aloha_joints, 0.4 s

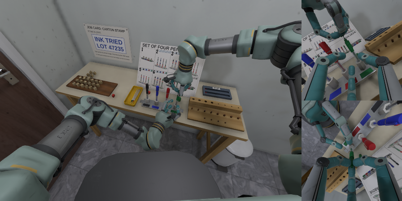R joints 108 29 -120 89 -97 82 -140, 548 -178 148, 0 0 -100, 99 -17 0, 6, tips 0 -10 132, 10 6 132, -10 6 132. L joints 69 3 -126 99 -10 -94 -120, 515 -148 84, 82 -57 0, -57 -82 0, 36, tips 0 26 147, 22 -13 147, -22 -13 146. Torso joints 363. Base. Camera 105 -5 595, 66 -3 -75, -5 -100 0
[1.207, 0.055, -2.206, 1.724, -0.171, -1.639, -2.102, 0.25, 0.000, 0.026, 0.147, 0.022, -0.013, 0.147, -0.022, -0.013, 0.146, 1.884, 0.505, -2.098, 1.559, -1.695, 1.437, -2.452, 0.05, 0.000, -0.010, 0.132, 0.010, 0.006, 0.132, -0.010, 0.006, 0.132, 0.363, 0.000, 0.000, 0.000]

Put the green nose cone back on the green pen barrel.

[1.207, 0.055, -2.206, 1.724, -0.172, -1.639, -2.102, 0.25, 0.000, 0.026, 0.147, 0.023, -0.013, 0.147, -0.022, -0.013, 0.146, 1.850, 0.504, -2.096, 1.554, -1.712, 1.416, -2.325, 0.00, 0.000, -0.002, 0.126, -0.003, -0.002, 0.121, 0.003, -0.002, 0.122, 0.363, 0.000, 0.000, 0.000]
